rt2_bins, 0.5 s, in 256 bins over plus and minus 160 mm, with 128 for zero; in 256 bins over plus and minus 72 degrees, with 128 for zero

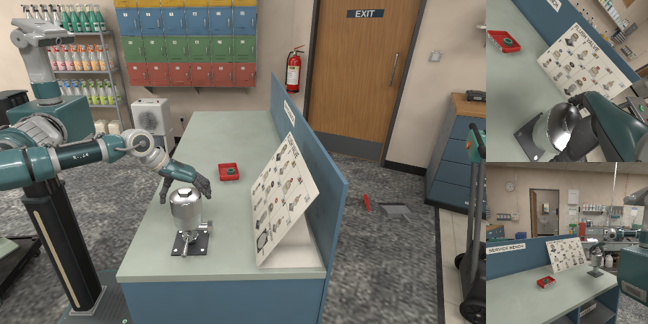R 523 -238 184, -1 -1 -100, 93 36 -1, 96, tips 15 -17 120, 21 109 123, 4 111 123, -13 112 119, -28 107 101. Base. Camera 699 -909 648, 0 89 -46, 100 0 -1

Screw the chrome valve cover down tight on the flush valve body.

0 128 127 128 127 128 212 0 128 128 128 128 128 128 128 128 128 128 128 128 128 129 128 128 128 128
